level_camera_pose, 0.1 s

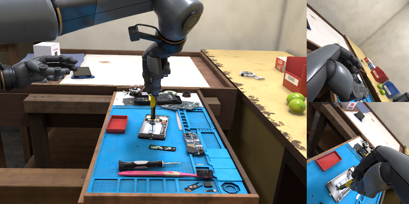R 7 220 661, 2 100 2, -29 -2 96, 4, tips 17 35 123, 24 57 125, 6 54 124, -14 43 56. L -221 193 742, 100 2 -5, -6 5 -100, 43, tips 17 -17 124, 26 -76 125, 6 -76 125, -13 -40 67. Camera 353, 1 36 93, 100 -3 0
R502555415502600502471498596004t500500500i500500500m500500500r500500500 L445548436600502495494505400043t500500500i500500500m500500500r500500500

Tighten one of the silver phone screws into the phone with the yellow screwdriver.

R502555415502600502471498596000t501508498i500494498m500495498
